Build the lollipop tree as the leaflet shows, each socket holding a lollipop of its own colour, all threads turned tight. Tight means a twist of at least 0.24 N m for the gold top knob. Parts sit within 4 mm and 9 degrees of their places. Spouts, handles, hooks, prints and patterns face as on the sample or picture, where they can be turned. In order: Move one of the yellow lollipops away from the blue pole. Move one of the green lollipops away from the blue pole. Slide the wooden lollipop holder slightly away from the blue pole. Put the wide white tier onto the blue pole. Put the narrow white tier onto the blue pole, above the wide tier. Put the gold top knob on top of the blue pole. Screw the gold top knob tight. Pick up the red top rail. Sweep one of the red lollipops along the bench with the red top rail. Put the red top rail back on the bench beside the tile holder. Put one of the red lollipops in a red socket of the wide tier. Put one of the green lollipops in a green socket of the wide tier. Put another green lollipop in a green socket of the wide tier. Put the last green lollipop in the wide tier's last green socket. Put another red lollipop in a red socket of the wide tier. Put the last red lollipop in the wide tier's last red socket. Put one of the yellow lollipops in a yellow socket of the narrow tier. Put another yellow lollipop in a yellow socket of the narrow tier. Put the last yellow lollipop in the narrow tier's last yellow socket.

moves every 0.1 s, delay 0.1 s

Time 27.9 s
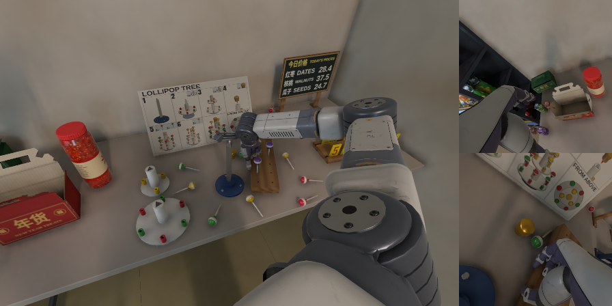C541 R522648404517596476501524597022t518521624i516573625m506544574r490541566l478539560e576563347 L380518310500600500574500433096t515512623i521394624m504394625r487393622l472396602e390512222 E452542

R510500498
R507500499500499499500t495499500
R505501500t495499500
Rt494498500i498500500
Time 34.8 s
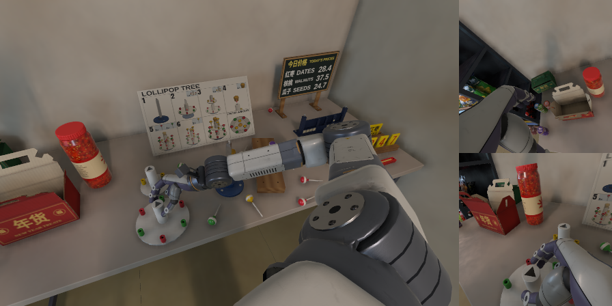C541 R449636347447572455436500577047t515516624i523578625m506578625r490540566l479539560e569577347 L380518310500600500574500433096t515512623i521394624m504394625r487393622l472396602e390512222 E452542

hold
Rt500505500i500495500m500495500
hold
Rt500505500i500495500m500495500
Rt500504500i500495500m500495500
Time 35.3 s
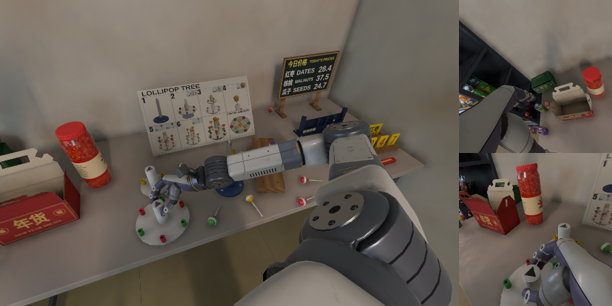C541 R449636347447572455436500577038t515520624i523573625m506573625r490540566l479539560e569577346 L380518310500600500574500433096t515512623i521394624m504394625r487393622l472396602e390512222 E452542

Rt500504500i500495500m500495500
Rt500504500i500495500m500495500
Rt500504500i500495500m500495500
Rt500499500i500495500m500501500
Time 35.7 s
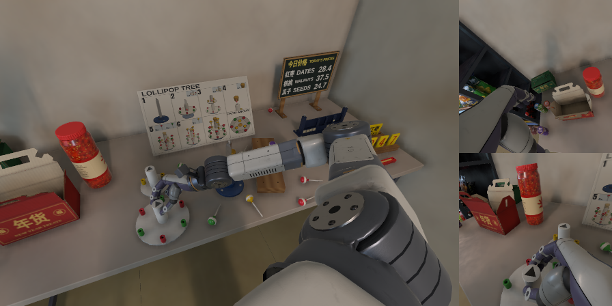C541 R449635347447572455436500577029t515523625i524568626m506568625r490540566l479539560e569577347 L380518310500600500574500433096t515512623i521394624m504394625r487393622l472396602e390512222 E452542

Rt500507498i500497499m500497499
Rt502522494i499492497m500491496r500500498l500500498
Rt502527492i498490497m499488496r500500497l501500497
Ri498489497m499489496r500500497
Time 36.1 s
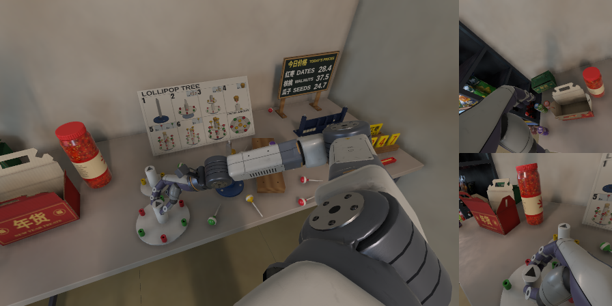C541 R449636347447572455436500577026t515525624i524566625m506567625r490540565l478539558e569577347 L380518310500600500574500433096t515512623i521394624m504394625r487393622l472396602e390512222 E452542

R500498500i498488497m499488496r500500497l501501497
R500490500i499488496r500500497
R501478500r500500497l500500498
R502465501500497500500t503526492i499487496m500487495r500501497l500500498
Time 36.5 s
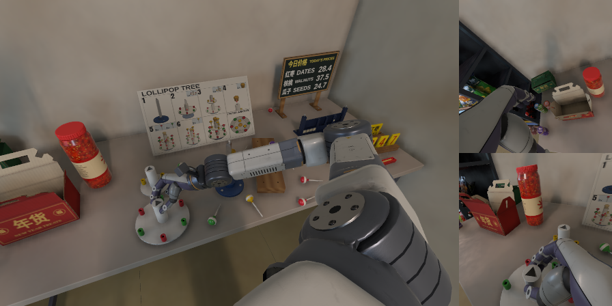C541 R449633347447572455436500577025t514526624i523566625m505567625r490540561l479540555e570576346 L380518310500600500574500433096t515512623i521394624m504394625r487393622l472396602e390512222 E452542

R503456502500494499500t504528491i498487496m500486495l500500498
R505448505501492499500t504531488i498485495m500485493r500501497l500501498
R507444506500490500500t505534487i498483495m500483493l500501498
R508444506500489500500r500501498
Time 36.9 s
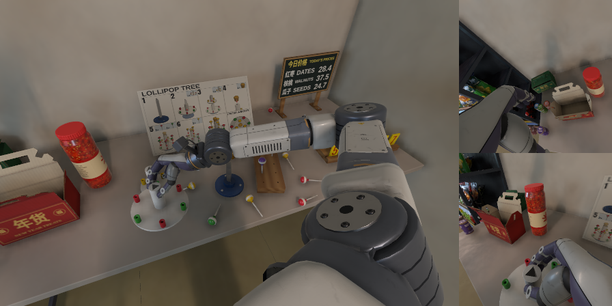C541 R451614348451573452429500571025t515526624i524566625m506567625r490541557l478541552e572566348 L380518310500600500574500433096t515512623i521394624m504394625r487393622l472396602e390512222 E452542

R508443507500489500500i497483494l500501499
R511444509500489500500r500502499
R516446512499489500500
R524452517499489500500
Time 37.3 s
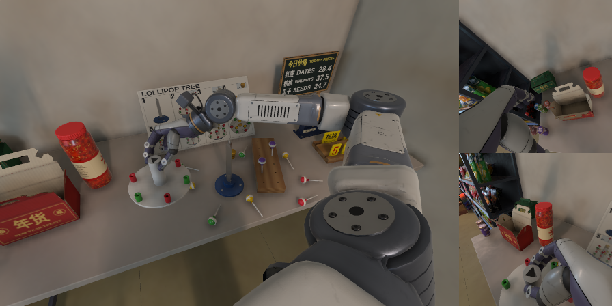C541 R455591351459573445419500559025t515526624i523565625m507566625r490543556l478542551e576559347 L380518310500600500574500433096t515512623i521394624m504394625r487393622l472396602e390512222 E452542

R531459522500489500500
R538472527500489500500
R542482530499489501500
R544492531499490500500
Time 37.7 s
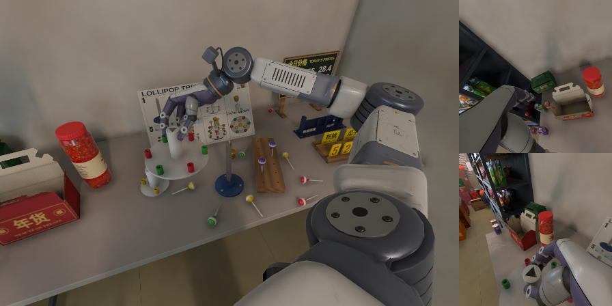C541 R469576361469573439411500546025t515526624i523565625m507566625r490543556l478542551e579555345 L380518310500600500574500433096t515512623i521394624m504394625r487393622l472396602e390512222 E452542

R545497532499490500500
R546500533500489500500
R545501533500489500500
R541502529500491500500
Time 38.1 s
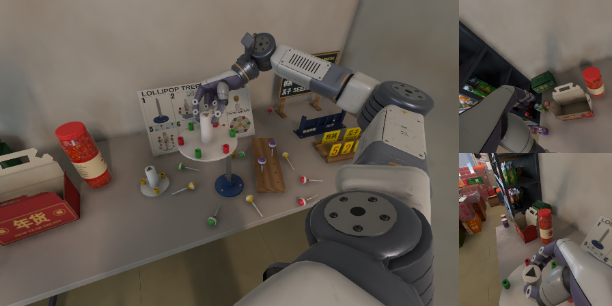C541 R489575374477572435405500532025t515526624i523565625m507566625r490543556l478542551e582554344 L380518310500600500574500433096t515512623i521394624m504394625r487393622l472396602e390512222 E452542

R534504524499493500500
R521510515
R509514507
R502511501
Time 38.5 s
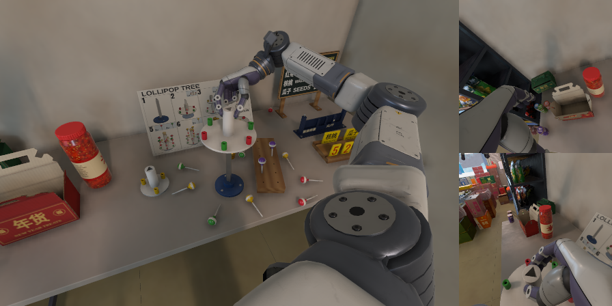C541 R501577382482572433403499525025t515526624i523565625m507566625r490543556l478542551e580555345 L380518310500600500574500433096t515512623i521394624m504394625r487393622l472396602e390512222 E452542

hold
hold
hold
R499501500502501499500
R499503499504502498500
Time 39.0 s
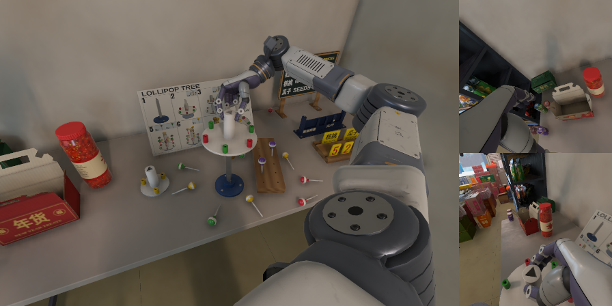C541 R502579382483572433403500525025t515526624i523565625m507566625r490543556l478542551e580556345 L380518310500600500574500433096t515512623i521394624m504394625r487393622l472396602e390512222 E452542

R500507499
R500509499
R500511500500501500500
R500511501
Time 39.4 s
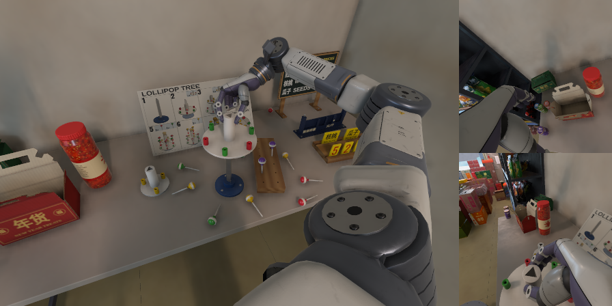C541 R501582382483574435404501526025t515526624i523565625m507566625r490543556l478542551e582555344 L380518310500600500574500433096t515512623i521394624m504394625r487393622l472396602e390512222 E452542

R500510500
R500510500
R500511500
R500512500
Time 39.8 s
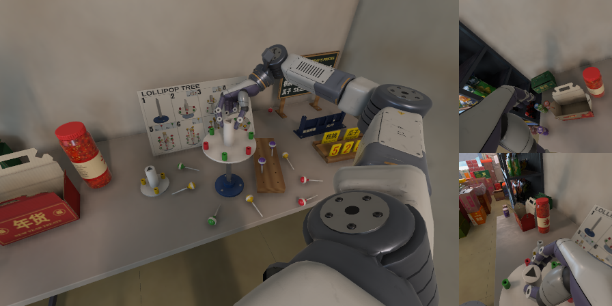C541 R501587382482574436404501527025t515526624i523565625m507566625r490543556l478542551e582555343 L380518310500600500574500433096t515512623i521394624m504394625r487393622l472396602e390512222 E452542

R500514500
R500518500
R500523500
R500528499e499502501
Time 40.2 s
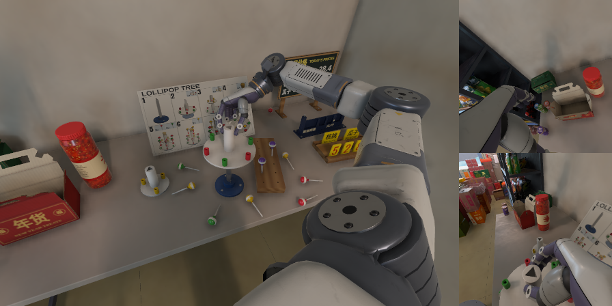C541 R501593382482574436404500527025t515526624i523565625m507566625r490543556l478542551e582556344 L380518310500600500574500433096t515512623i521394624m504394625r487393622l472396602e390512222 E452542

R500530500e497502502
R500530500
R500530500
R500531500t506534486i498484494
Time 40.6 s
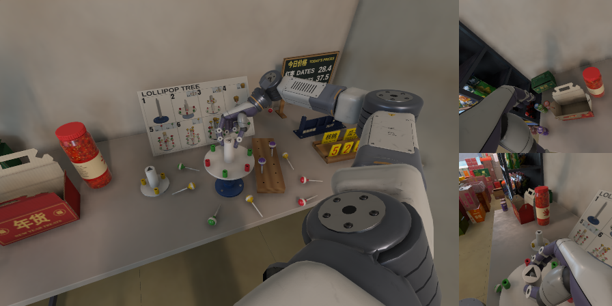C541 R501605382482574435404500527025t515526624i523565625m507566625r490543556l478542551e581558344 L380518310500600500574500433096t515512623i521394624m504394625r487393622l472396602e390512222 E452542

R500531500
R500531500
R500530500
R499529500
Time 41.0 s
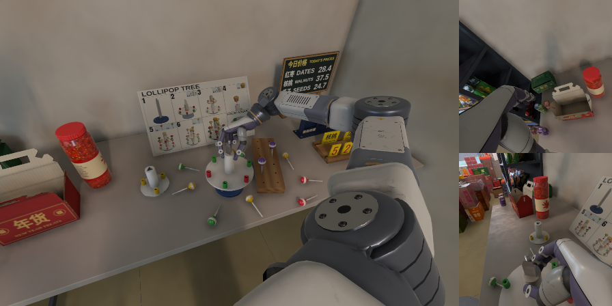C541 R501619382482574435404500527025t516526624i523566625m507566625r490543556l478542551e578562345 L380518310500600500574500433096t515512623i521394624m504394625r487393622l472396602e390512222 E452542

R499522500
R499512500
R500505500
R500503499
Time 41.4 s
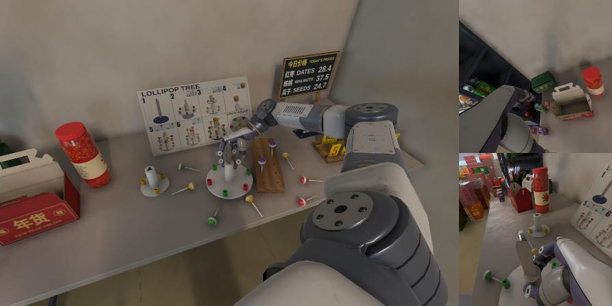C541 R501628382482574435404500527025t516526624i523565625m507566625r490543556l478542551e576566346 L380518310500600500574500433096t515512623i521394624m504394625r487393622l472396602e390512222 E452542

R499502500
hold
hold
hold
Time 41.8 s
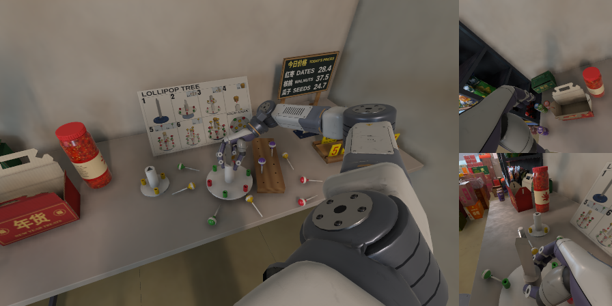C541 R501629382482574436404500527025t516526624i523565625m507566625r490543556l478542551e576566346 L380518310500600500574500433096t515512623i521394624m504394625r487393622l472396602e390512222 E452542

Rt502526491i499488496m499487495
R500499501t501509498i500496499m500496499
Rt500499500i500501500m500501500
R500497502t500497500i499503500m500503500
R502492506t500496500i499505500m500505500
R502485513t500490500i500512500m500511500r500498504l501498502
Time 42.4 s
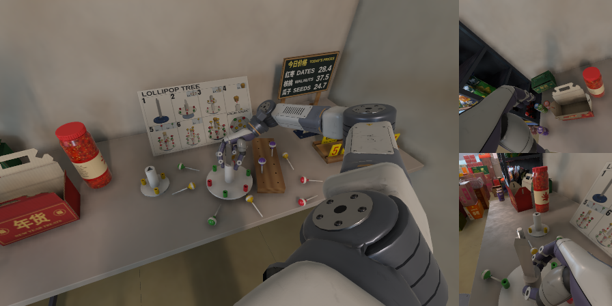C541 R501629382482574436404500527030t516523624i524567625m507568625r490543556l478542551e576566346 L380518310500600500574500433096t515512623i521394624m504394625r487393622l472396602e390512222 E452542

R497480522502499500500t500492500i500510500m500508500l500499503
R490477529505498499500t499496500i500505500r500498507l500498505e479500510
R483478529511497499500t499500500r500500504l500500504
R478481526517496499500r500500504l500500502
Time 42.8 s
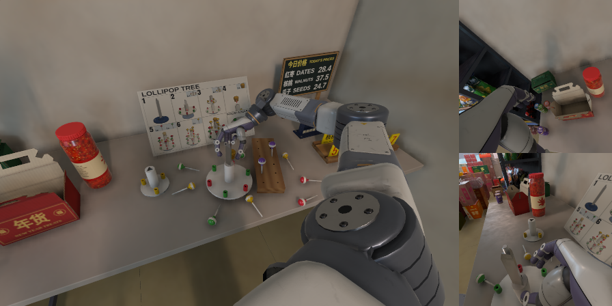C541 R500621391483576438403500526048t516515624i524578625m507577625r490541561l478540554e571566349 L380518310500600500574500433096t515512623i521394624m504394625r487393622l472396602e390512222 E452542

R473486518519495499500t500501500l501500502
R468489511519495499500r500500502l500500502
R465492505519495499500r500500502l500500502
R463494501520495499500l500500501
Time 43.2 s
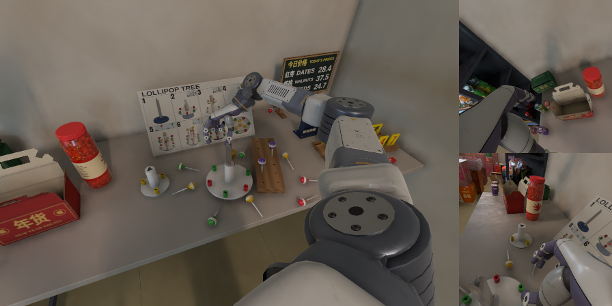C541 R490615400488590457402496519047t515515624i523578625m507578625r490541565l478540558e564565352 L380518310500600500574500433096t515512623i521394624m504394625r487393622l472396602e390512222 E452542

R462496497520495499500r500499501l501499501
R462497494519494500500
R462498492519494500500e492497503
R463500491519495500500e492497503
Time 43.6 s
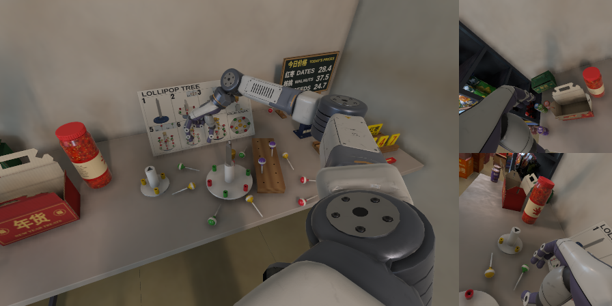C541 R474614400492598484401493510047t515515624i523578625m507578625r490540566l479539559e561565353 L380518310500600500574500433096t515512623i521394624m504394625r487393622l472396602e390512222 E452542

R463500489519495500500e489498504
R462501488519494499500
R463502486519494499500
R465502485519495500500
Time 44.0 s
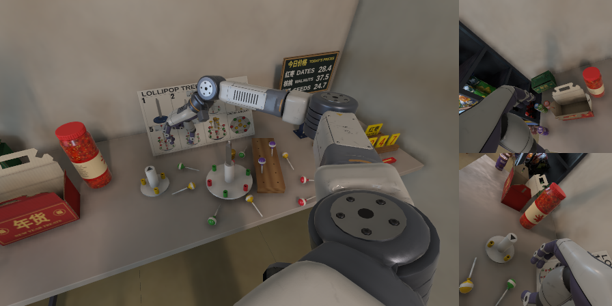C541 R458614397493599510400494500047t515515624i523578625m507578625r490540566l479539559e556564355 L380518310500600500574500433096t515512623i521394624m504394625r487393622l472396602e390512222 E452542

R467504482519495500500
R468505479519494500500
R473507474519495499500
R476508470519495499500
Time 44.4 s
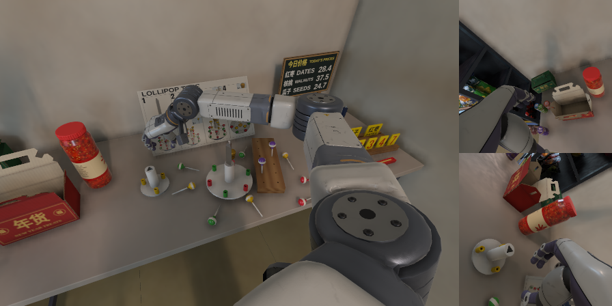C541 R444615391492593536401496490047t515515624i523578625m507578625r490540566l479539559e550565356 L380518310500600500574500433096t515512623i521394624m504394625r487393622l472396602e390512222 E452542

R480512468516496500500
R483517468513496500500
R489522482507498500500
R494523496
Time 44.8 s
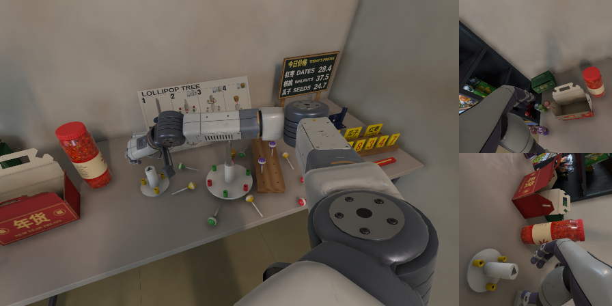C541 R435619379490582556401500483047t515515624i523578625m507578625r490540566l479539559e545570356 L380518310500600500574500433096t515512623i521394624m504394625r487393622l472396602e390512222 E452542

R498516502
R500506502
hold
hold
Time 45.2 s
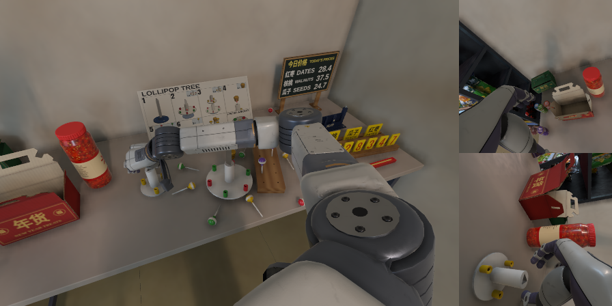C541 R433626378490581558401500483047t515515624i523578625m507578625r490540566l479539559e543573355 L380518310500600500574500433096t515512623i521394624m504394625r487393622l472396602e390512222 E452542

hold
hold
R500509504e498500500
R499517507e496502500
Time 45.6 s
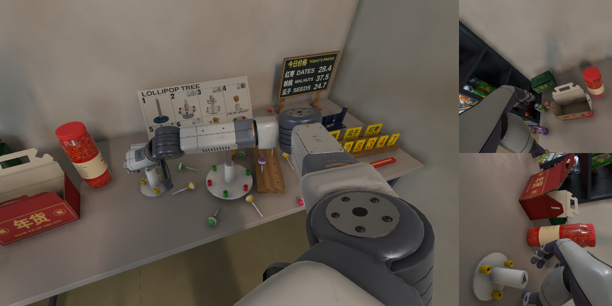C541 R433626378490581558401500483047t515515624i523578625m507578625r490540566l479539559e543573355 L380518310500600500574500433096t515512623i521394624m504394625r487393622l472396602e390512222 E452542

R499520507
R499518506
R499515505
R499510503
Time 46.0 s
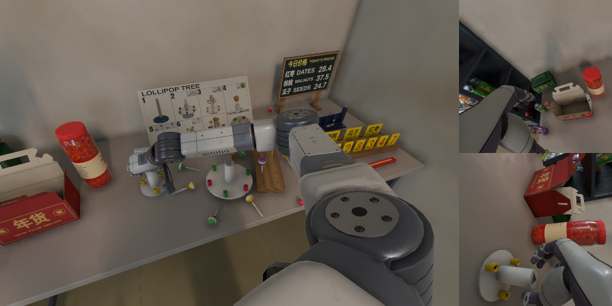C541 R433633380490581557401500483047t515515624i523578625m507578625r490540566l479539559e541575355 L380518310500600500574500433096t515512623i521394624m504394625r487393622l472396602e390512222 E452542

R500505502
hold
hold
R500500500
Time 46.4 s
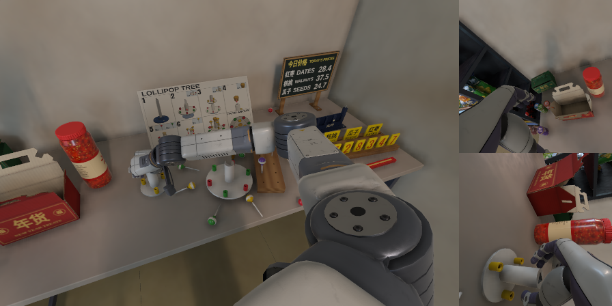C541 R433635381490581558401500483047t515515624i523578625m507578625r490540566l479539559e541576355 L380518310500600500574500433096t515512623i521394624m504394625r487393622l472396602e390512222 E452542

Rt500505500i500495500m500495500
hold
Rt500505500i500495500m500495500
Rt500504500i500495500m500495500
Rt500504500i500495500m500495500
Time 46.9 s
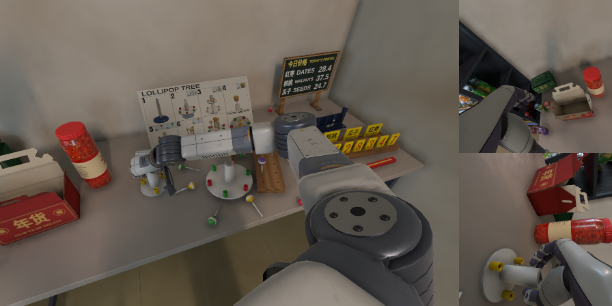C541 R433635381490581558401500483036t515521624i523572625m507572625r490540566l479539559e541576355 L380518310500600500574500433096t515512623i521394624m504394625r487393622l472396602e390512222 E452542

Rt500504500i500495500m500495500
Rt500505500i500495500m500495500
Rt499500500i501500500m500495500
Rt501513497i499495499m499495498r500500499l500500499
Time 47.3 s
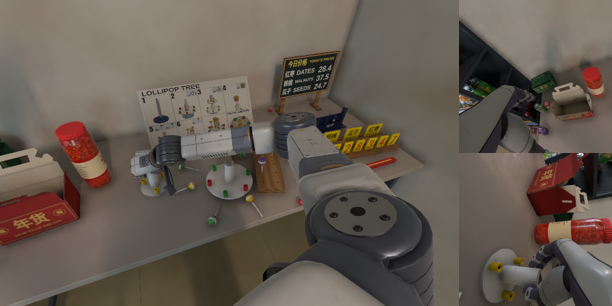C541 R433635381490581558401500483029t515523625i524567626m507567626r490540566l479539559e541576355 L380518310500600500574500433096t515512623i521394624m504394625r487393622l472396602e390512222 E452542

Rt502526491i498489496m499490495r500500497l500500498
R500499500t503531489i498486496m499487494l501500497
R500490499r500500497
R500480499501501500500t503530489i498484495m500485493r500500497l501501497
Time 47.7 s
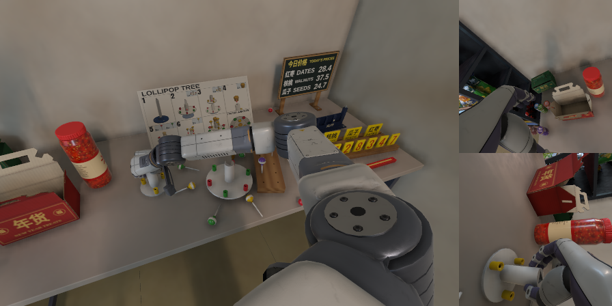C541 R433635381490581557401500483025t515527624i524567625m506566625r491540564l479539557e541576354 L380518310500600500574500433096t515512623i521394624m504394625r487393622l472396602e390512222 E452542

R501468499500504500500i498483494m500484493r500500497
R504460500499509500500r500500497l500500498
R505451500499513500500t503533487i497482494m499483493r499500497l500500498
R507448499499516500500l500500498
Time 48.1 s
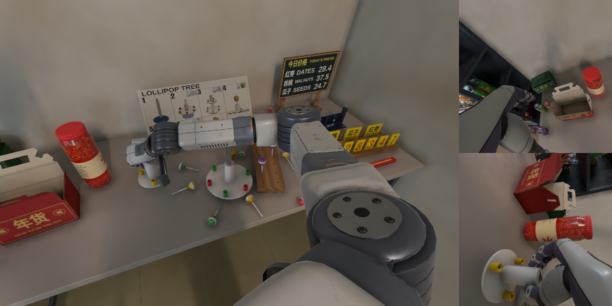C541 R434621381495581558400500491025t515526624i524566625m507566625r491540560l479540554e542572355 L380518310500600500574500433096t515512623i521394624m504394625r487393622l472396602e390512222 E452542

R508447500499517500500r500501498l500501498
R509446500499517500500r500501498e493481504
R511446500499517500500e492478504
R515448500500518500500e493480503
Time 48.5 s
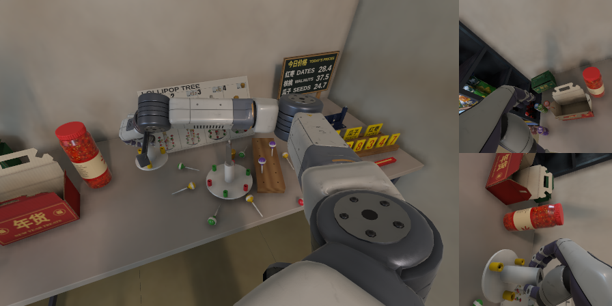C541 R438599381508582556401500515025t515526624i523567625m506566625r490540557l479540552e540566357 L380518310500600500574500433096t515512623i521394624m504394625r487393622l472396602e390512222 E452542

R523453500500518499500r500502499l500501499e498482502
R530459501500517499500e504484501
R539467502500517500500e513486500
R546475501500517500500e522488499
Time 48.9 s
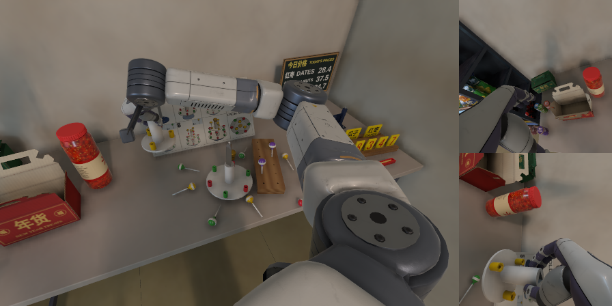C541 R449581381522582552408500539025t515526624i523567625m506566625r490542556l478541551e540559358 L380519310500600500574500433096t515512623i521394624m504394625r487393622l472396602e390513222 E452542

R550486501500517499500e525491497
R552492501500518499500
R552498501500518499500
R552501502501517499500
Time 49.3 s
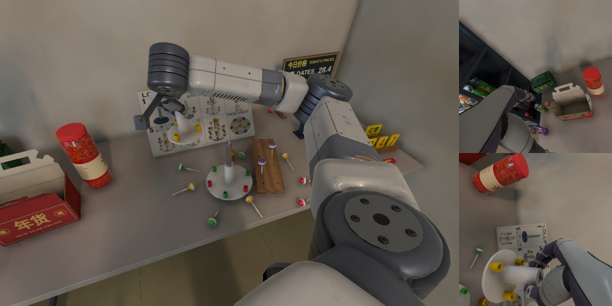C541 R470576381534582545421500561025t515526624i523567625m506566625r490542556l478541551e551555357 L380519310500600500574500433096t515512623i521394624m504394625r487393622l472396602e390513222 E452542

R552501502501517498500
R551501502500517498500
R545502501500513499500
R538504500501509499500
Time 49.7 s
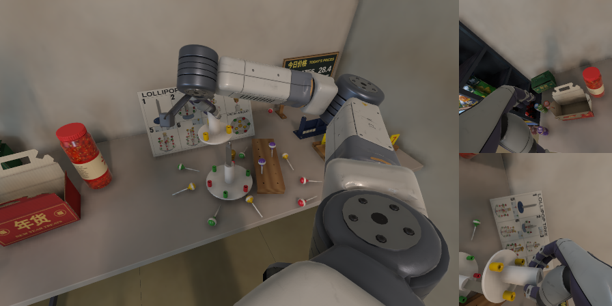C541 R492576381545581536438500578025t515526624i523567625m506566625r490542556l478541551e564554353 L380519310500600500574500433096t515512623i521394624m504394625r487393622l472396602e390513222 E452542

R523509500500505499500
R510513500
R501510500
hold
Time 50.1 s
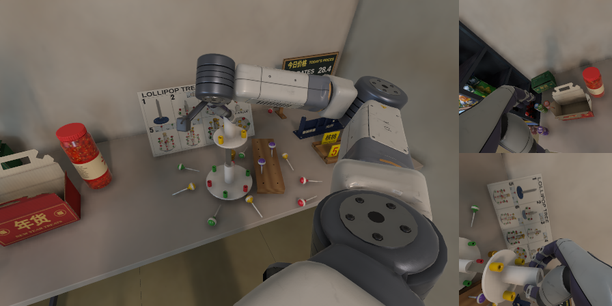C541 R501580381548581533443500582025t515526624i523567625m506566625r490542556l478541551e573554349 L380519310500600500574500433096t515512623i521394624m504394625r487393622l472396602e390513222 E452542

hold
hold
R501501500499500503500
R502504500498499505500
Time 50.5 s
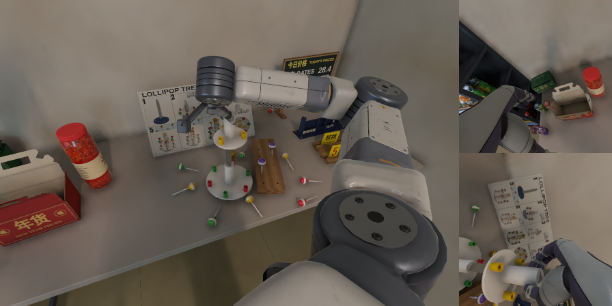C541 R501580381548581533442500582025t515526624i523567625m506566625r490542556l478541551e573554349 L380519310500600500574500433096t515512623i521394624m504394625r487393622l472396602e390513222 E452542

R502508500
R501510500499500501500
R500511500t502533487i498483495r499501499
R499511500
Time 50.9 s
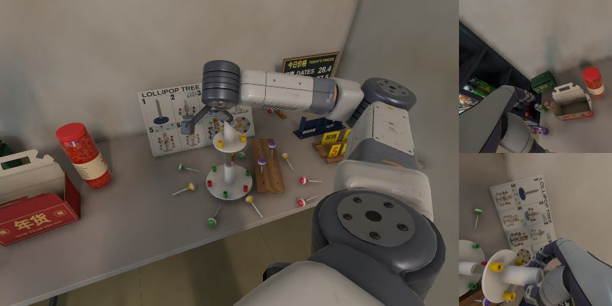C541 R501584381544584532442500582025t515526624i523567625m506566625r490542556l478541551e576554347 L380519310500600500574500433096t515512623i521394624m504394625r487393622l472396602e390513222 E452542

R499510500
R500510500
R501511500
R500512500
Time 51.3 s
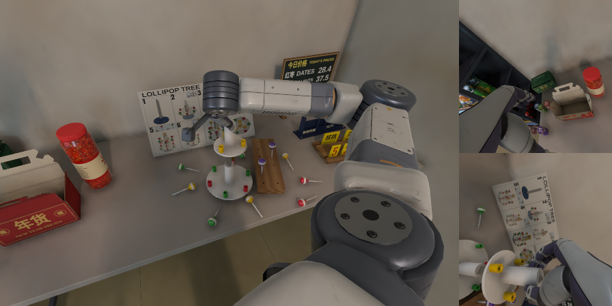C541 R501588381545584532442500582025t514526624i523566625m506566625r490543556l478542551e577555347 L380519310500600500574500433096t515512623i521394624m504394625r487393622l472396602e390513222 E452542

R499515500
R500518500
R501521500
R500523500
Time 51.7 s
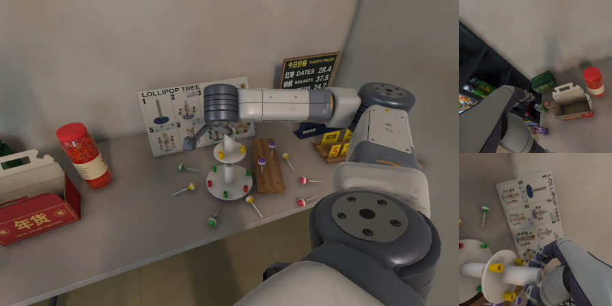C541 R501595381545584532442500582025t514526624i523567625m506566625r490543556l478542551e577556347 L380519310500600500574500433096t515512623i521394624m504394625r487393622l472396602e390513222 E452542

R500525500
R500524500
R501518500
R500512500
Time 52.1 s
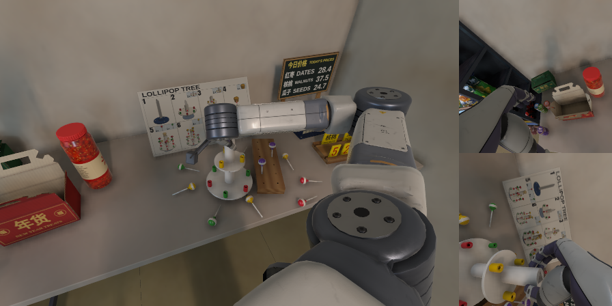C541 R501605381545584532442500582025t514526624i523567625m506566625r490543556l478542551e577557347 L380519310500600500574500433096t515512623i521394624m504394625r487393622l472396602e390513222 E452542

R501507500
R500504500
hold
hold
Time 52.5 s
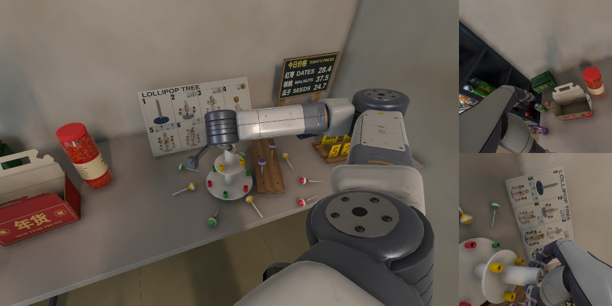C541 R501608381544584532442500582025t514526624i523566625m506566625r490543556l478542551e577558347 L380519310500600500574500433096t515512623i521394624m504394625r487393622l472396602e390513222 E452542

hold
Rt501518495i499491497m500491496
R500499500t500501500i500499500m500499500
Rt500498500i500502500m500502500
R498497499t500497500i500504500m500504500
R495491496t500491500i500510500m500510500r500499502l500499501
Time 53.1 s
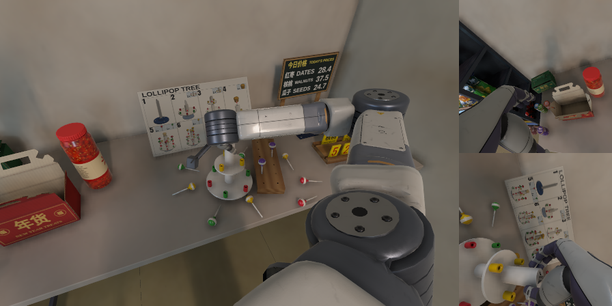C541 R501608381544584532442500582028t515524624i524568626m506567626r490543556l478542551e577558347 L380519310500600500574500433096t515512623i521394624m504394625r487393622l472396602e390513222 E452542

R493483495500500501500t500491500i500510500m500509500r501497503l500498505
R493473501498501503500t501495500i500505500r500498506l500499504
R494465511497502505500m500501500r500499504l501498504
R500469529496504508500t500501500i500499500l501499504
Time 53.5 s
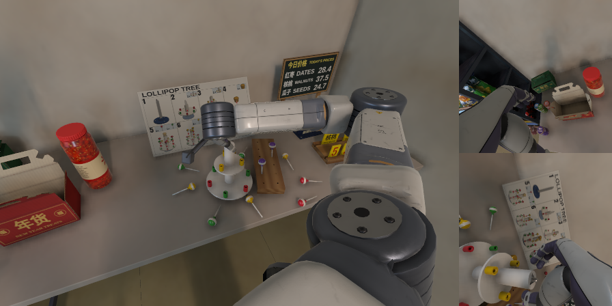C541 R499601380543585531443499582047t515516624i524578625m506577626r490540559l478540554e575558348 L380519310500600500574500433096t515512623i521394624m504394625r487393622l472396602e390513222 E452542

R506478545494505510500t500501500r500500502l501500504
R510490553494506511500r500500502
R510499555494506511500r500500502
R509514551494505511500r500500502l500500501
